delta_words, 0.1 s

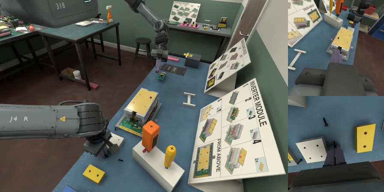R -150 572 290, 0 100 0, -42 0 -91, 8. L 91 408 697, -14 50 -85, -99 0 16, 0. Base. Camera 584, 3 65 76, 100 -4 0

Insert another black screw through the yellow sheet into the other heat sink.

R left 1 up 4 away 1 tipaway 0 close 2 L right 0 open 1 B500500500
